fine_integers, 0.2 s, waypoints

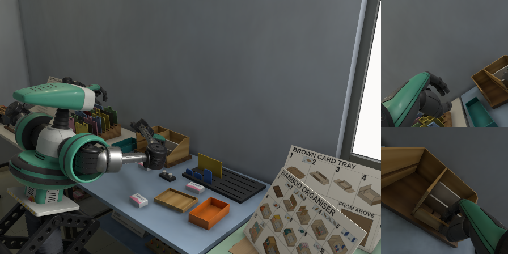R 646 -11 828, 7 -2 -100, 99 -8 7, 1, tips 15 38 124, 23 53 126, 7 54 125, -10 43 56, -22 41 51. L 496 269 1097, 49 0 -87, -87 0 -49, 19, tips 15 -30 125, 23 -63 126, 7 -64 125, -10 -41 65, -22 -39 60. Base. Camera -561 -1324 1605, 71 62 -33, 67 -75 1
64628,-1140,82842,22598,20886,577,118,1458,3771,12396,2347,5348,12561,650,5430,12498,-996,4321,5569,-2178,4146,5076,49580,26939,109731,-19331,19332,-4993,1872,1503,-2984,12466,2334,-6334,12551,653,-6377,12542,-960,-4073,6548,-2172,-3886,5975,0,0,0

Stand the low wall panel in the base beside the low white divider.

64654,-1132,82597,22599,20889,586,0,1595,5112,11922,2176,4575,12270,592,4820,12212,-1008,4348,5548,-2139,4146,5075,49578,26928,109734,-19330,19333,-4992,1888,1519,-2989,12468,2333,-6369,12488,651,-6419,12537,-962,-4076,6553,-2156,-3880,5975,3,5,0
